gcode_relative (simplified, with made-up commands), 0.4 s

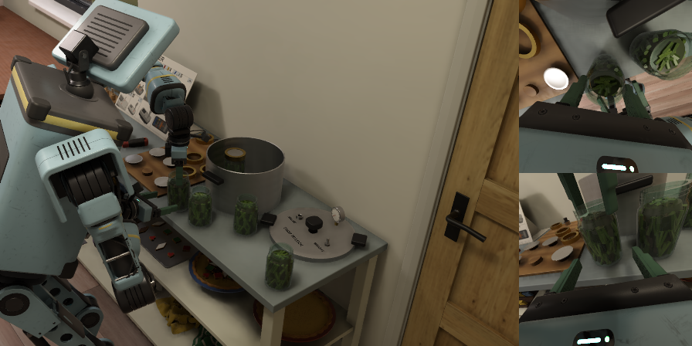R 346 85 52, 92 34 -20, 34 -94 -2, 92. L 408 109 121, 1 -1 -100, -36 -93 1, 64. Base. Camera -151 -1441 1082, 42 76 -49, 89 -44 7

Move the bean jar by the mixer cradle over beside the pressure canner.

T2 G91 G1 X0.2 Y-0.2 Z-7.2 A0.0 B0.0 C0.0 S53.5
